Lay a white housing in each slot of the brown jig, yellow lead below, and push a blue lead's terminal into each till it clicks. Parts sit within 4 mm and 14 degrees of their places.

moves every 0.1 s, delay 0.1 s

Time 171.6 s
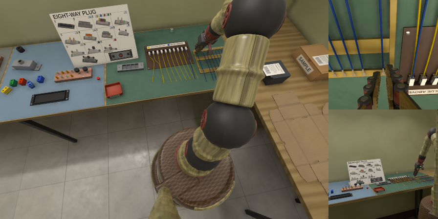C565 R558674435492589546401500483010e546550321

R500502499
R500505499
R499507499
R499506499
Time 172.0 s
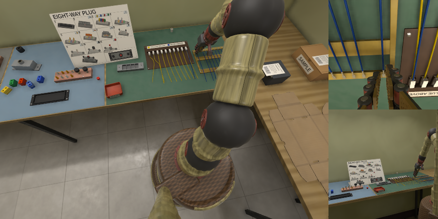C565 R558676436492589546401500483010e546551322

R499504499
R500502499
R501500499
R502499499
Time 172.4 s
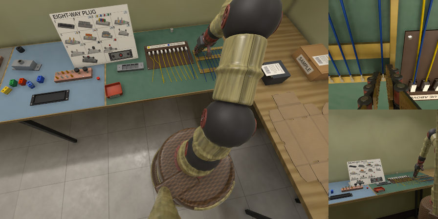C565 R558678436492589546401500483010e546552323

R503499500
R503499500
R503498499
R502498499
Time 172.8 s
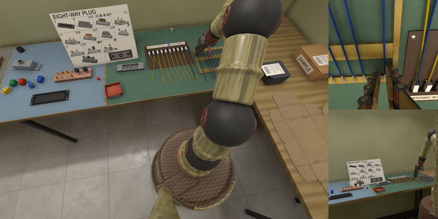C565 R559679436492589546401500483010e546553324

R501500499
R499502499
R499503498
R499502498
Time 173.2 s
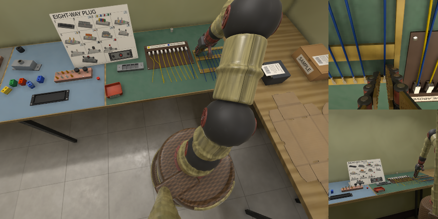C565 R559679436492589546401500483010e547553324

R500501498
hold
hold
R500500499500500500490
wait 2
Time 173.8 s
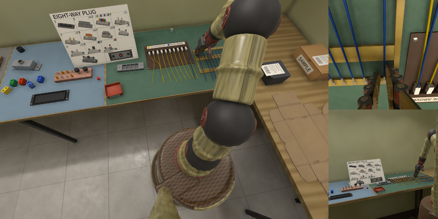C565 R559680436492589546401500483010e547553324

hold
hold
hold
hold
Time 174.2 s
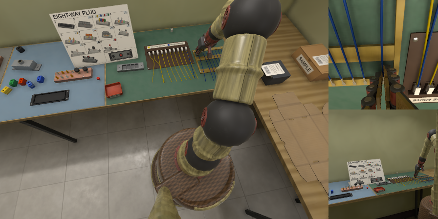C565 R559680436492589546401500483002e547553324

hold
hold
hold
hold
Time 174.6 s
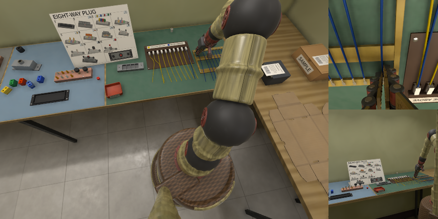C565 R559680436492589546401500483001e547553324

hold
R500490499
R500479499
R499464499
R498455498
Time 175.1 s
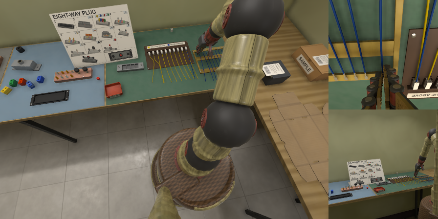C565 R559675436492589546401500483001e546552323

R495449497
R490448495
R479455489
R468467484
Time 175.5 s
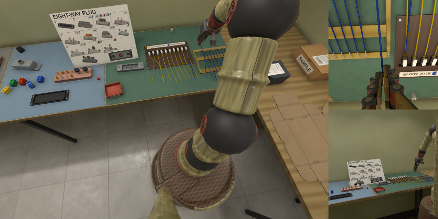C565 R556655435492588546401500483001e544544314

R460487481500501500500
R458507482
R466528490500501500500
R478540500
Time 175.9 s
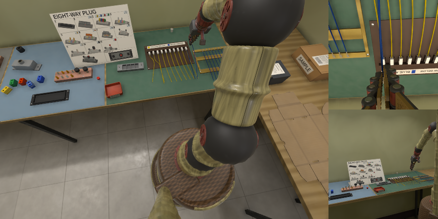C565 R541653428493588546401501485001e538539306

R489544507
R496540509500500501500
R499530507
R500522504
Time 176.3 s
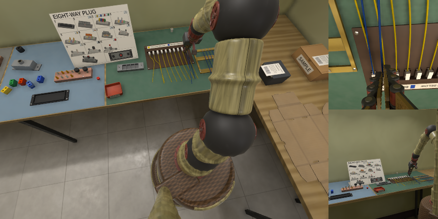C565 R536671431493589545401500485001e537545315

R500514503
R500512502
R500507501
hold
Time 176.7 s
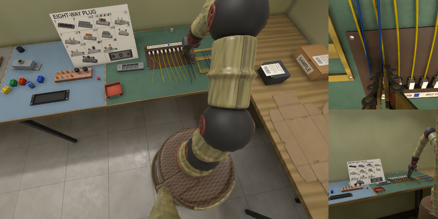C565 R536678433493589546401500485001e537549320

hold
hold
hold
R498498499
R496499500
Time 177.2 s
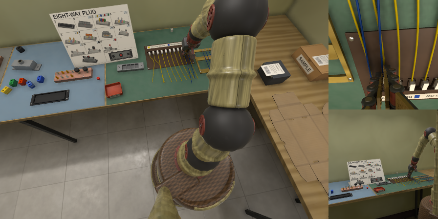C565 R536678433493589546401500485001e537549321

R496500500
R498501501
R500499502
R500498502
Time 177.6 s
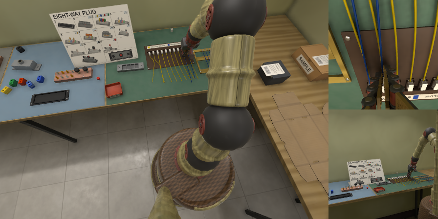C565 R535679433493589546401500485001e537550321

R499498502
R499498503
R499498503
R499498502
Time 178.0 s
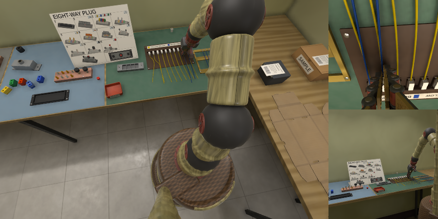C565 R535679435493589546401500485001e536550322

hold
hold
R500498499
hold
R500498500
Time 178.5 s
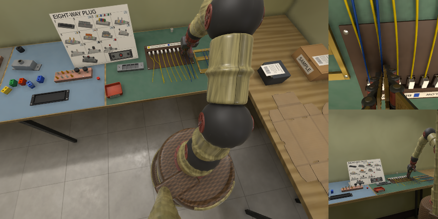C565 R535679436493589546401500485001e536551323

R499498503
R498498506
R497498508
R498497508
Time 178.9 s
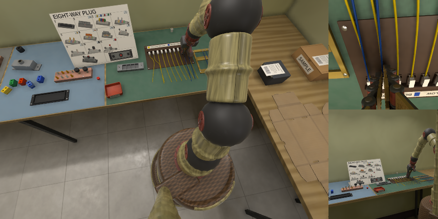C565 R534679438493589546401500485001e536551324

R498497507501500500500
R499497506502500500500
R498496507503500500500
R498495509504500500500
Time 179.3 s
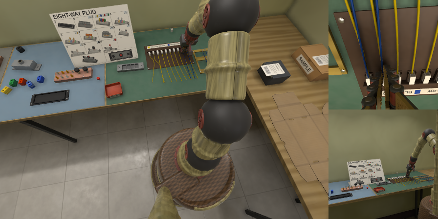C565 R534679440493589546401500485001e536552326

R498495511
R498494512504500501500
R498495512
hold
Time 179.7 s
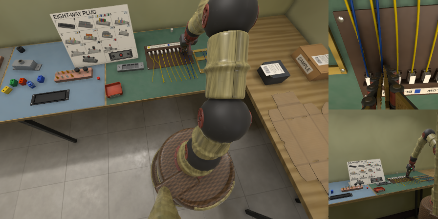C565 R533679441493588546401500485001e536553328

hold
R499495508503500500500
R499496505502500500500
R500497502501500500500
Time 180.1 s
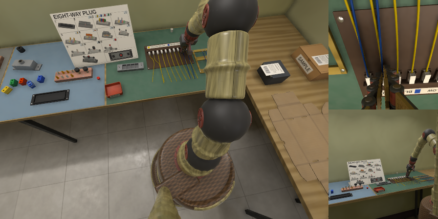C565 R534679441493589546401500485001e536553328

R500498499501500500500
R500499497
hold
R500498497500500500500
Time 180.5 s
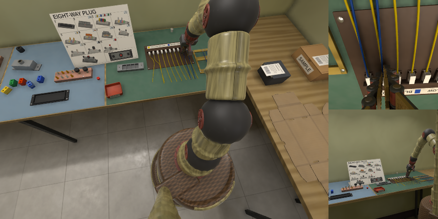C565 R534679440493588547401500486001e536552326

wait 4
R500499498500500500510
R500499498500500500504
hold
hold
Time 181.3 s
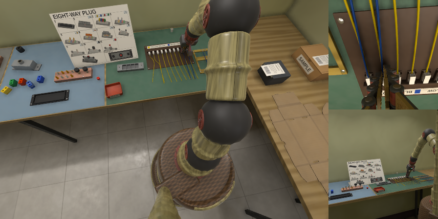C565 R534679440493588547401500486001e536552326

hold
hold
R500497499
R500489499
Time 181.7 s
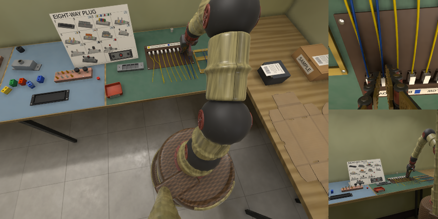C565 R534679439493588547401500486010e536552326

R503480499
R516477498
R533483497499499500500
R547492498
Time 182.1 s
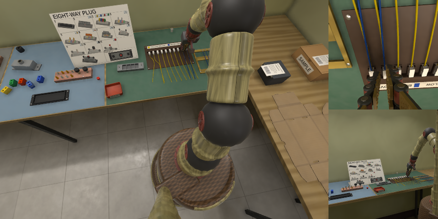C565 R536673439493588546401500486010e537549323

R554500498500499500500
R554506496
R549505496
R536502497500499499500
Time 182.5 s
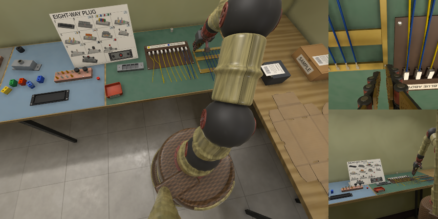C565 R557673438492589546401499484010e545551322

R524500498
R512500498
hold
hold
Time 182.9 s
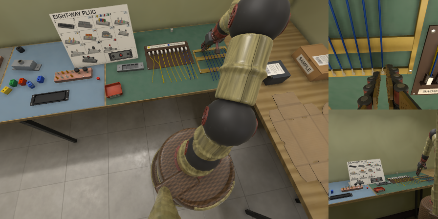C565 R568674437492589545401500483010e550552323

hold
hold
R499502499
R499506499
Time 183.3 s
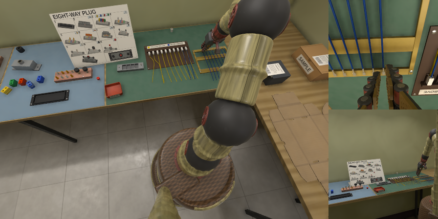C565 R568674437492589546401500483010e550552323

R499510499
R499509499501500500500
R499508499
R500506498
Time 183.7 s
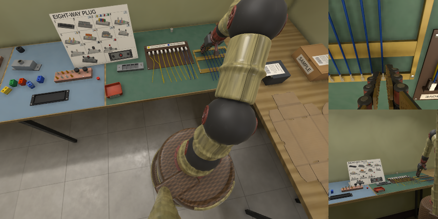C565 R568678437492589546401500483010e550554325

hold
R500500499
hold
R500500499500500500490
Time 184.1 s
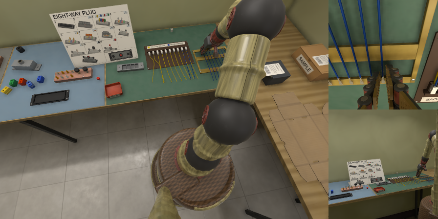C565 R568680437492588546401500483010e551555326

hold
hold
hold
hold
hold
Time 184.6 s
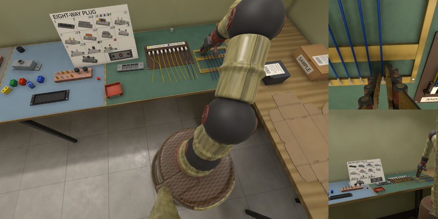C565 R568680438492588546401500483006e551555326

hold
hold
hold
hold
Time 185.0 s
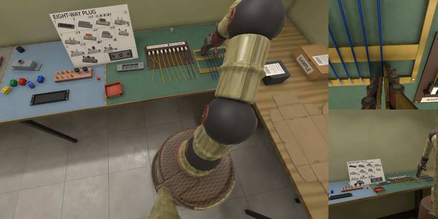C565 R568680437492588546401500483001e551555326

hold
hold
R500490498
R500479498
